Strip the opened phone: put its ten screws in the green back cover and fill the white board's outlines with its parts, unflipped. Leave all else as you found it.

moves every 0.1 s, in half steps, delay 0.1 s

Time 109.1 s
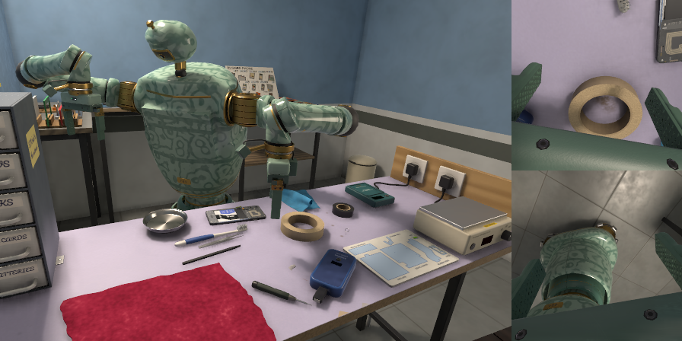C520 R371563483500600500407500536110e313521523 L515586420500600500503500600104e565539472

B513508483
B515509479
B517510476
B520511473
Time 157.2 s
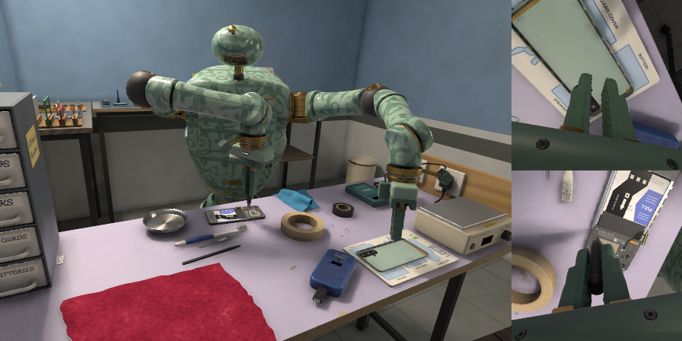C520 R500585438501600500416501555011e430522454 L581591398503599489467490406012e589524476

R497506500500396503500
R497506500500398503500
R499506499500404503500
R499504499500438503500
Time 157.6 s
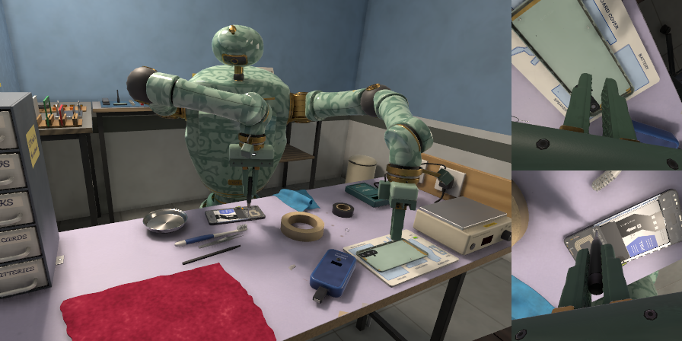C520 R500585438501600500402501481011e430519455 L581591398503599489467490406012e589524476

hold
hold
hold
R499500501
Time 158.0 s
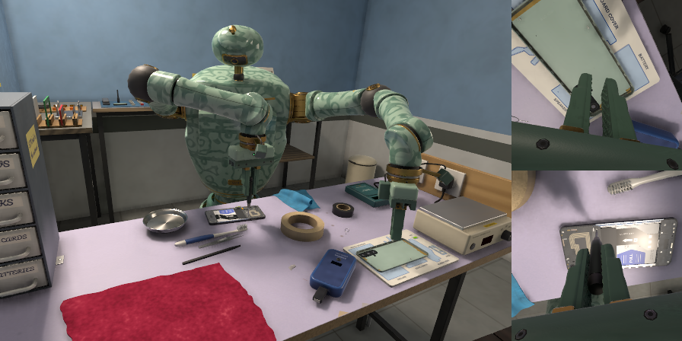C520 R500585438500600501411500455011e431519455 L581591398503599489467490406012e589524476

R499494501499502501500
R499492501499512501500
R501490501500530500500
R501492501499564499500e497510497
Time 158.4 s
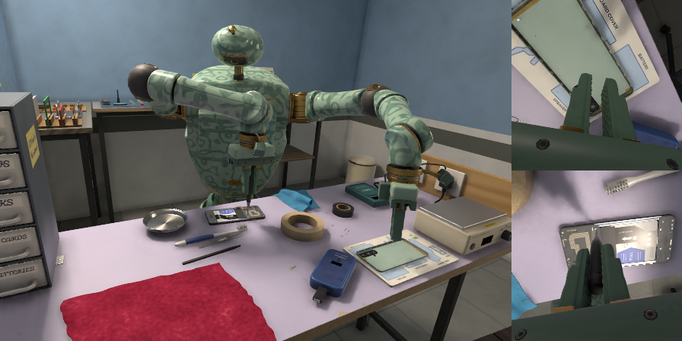C520 R500584438499600500408499462011e431518455 L581591398503599489467490406012e589524476

R501494501499596499500
R499496501499608499500
R500498500499610499500
R501498501499612499500
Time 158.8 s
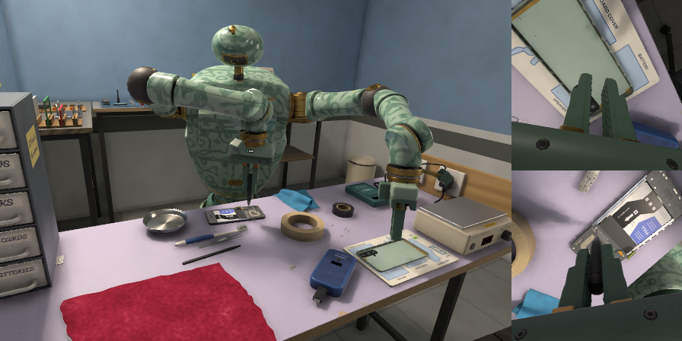C520 R500583438499600500405500531011e431520455 L581591398503599489467490406012e589524476

R501498501499612499500
R499498501499610499500
R499500501499610499500
R501500501499612499500
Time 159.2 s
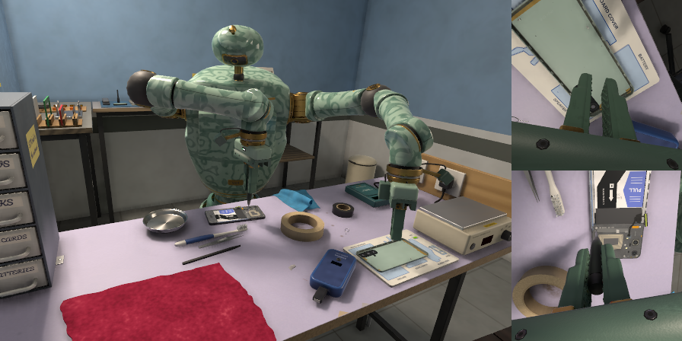C520 R500583438500600500460499592011e430522454 L581591398503599489467490406012e589524476

R501498501499612499500
R499498501499610499500
R499500501499610499500e496520496
R500500500499612499500
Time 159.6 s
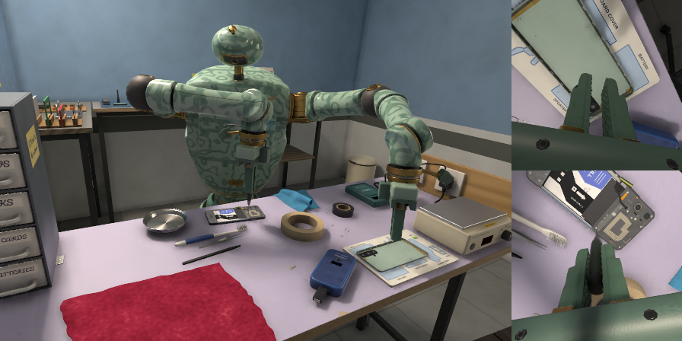C520 R500583438500600500542500591011e430524453 L581591398503599489467490406012e589524476

R500498500497612500500
R500498503499610499500
R500498503499610499500
R500500500499612499500
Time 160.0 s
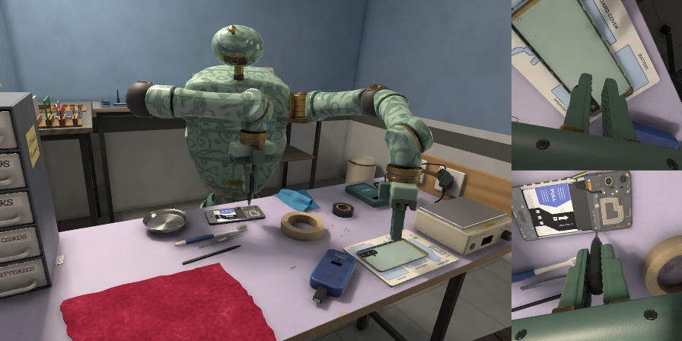C520 R500583438500600500596500529011e429528453 L581591398503599489467490406012e589524476

R501498501499612499500e503526497
R500498503499610499500
R499498501499610499500
R499500501500610500500
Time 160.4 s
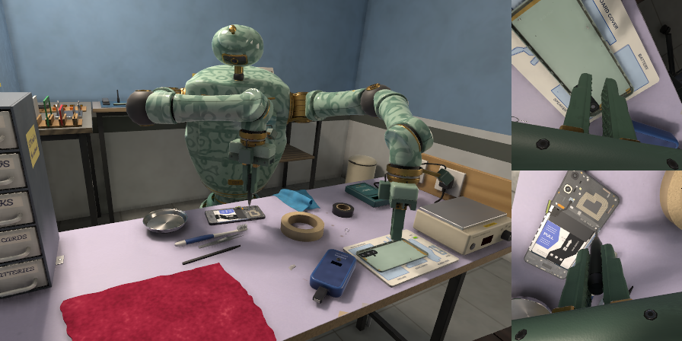C520 R500583438500600500586500448011e430533452 L581591398503599489467490406012e589524476

R500500503501612499500
R500498503499612499500
R500498503499610499500
R501498501499612499500
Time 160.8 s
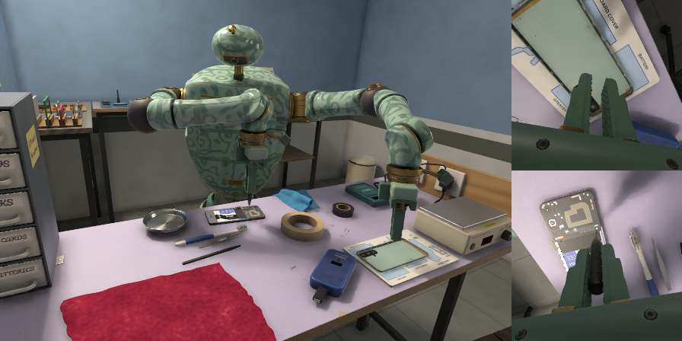C520 R500583438500600500518500402011e430538452 L581591398503599489467490406012e589524476

R500500500499604499500
R499498501499564499500
R500498503
R500498503500502500500
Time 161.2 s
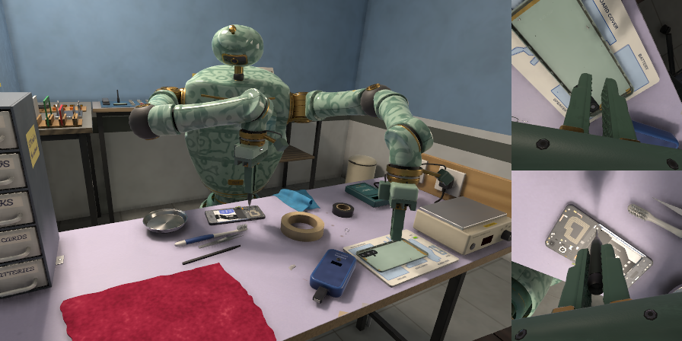C520 R500583438500600500459500409011e431542452 L581591398503599489467490406012e589524476

hold
R500500500
R497504500
R496510501
R496510501e497516500
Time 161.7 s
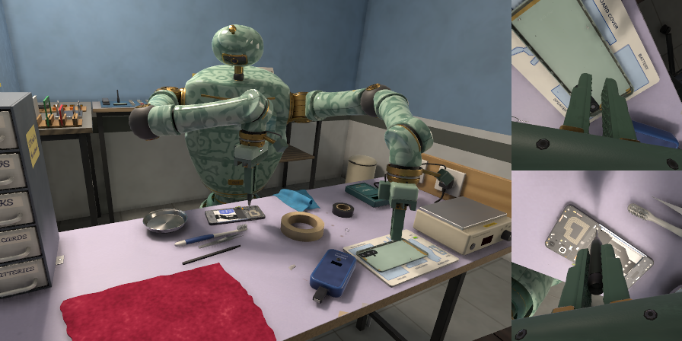C520 R499584438500600500459500409011e431543452 L581591398503599489467490406012e589524476

R499506501
hold
R501500501
hold
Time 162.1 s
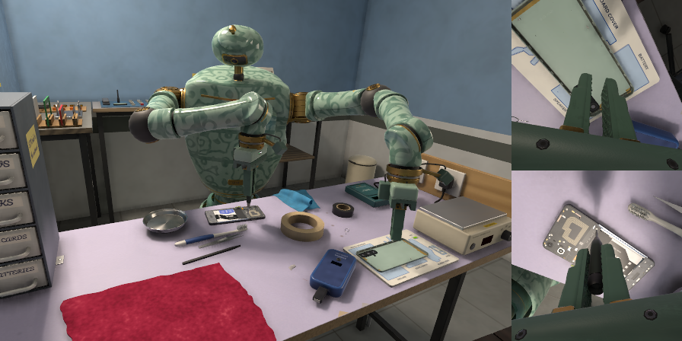C520 R499585438500600500459500409011e430545452 L581591398503599489467490406012e589524476

hold
R499500501500484500500
R499502501500464500500
R500502500501444501500
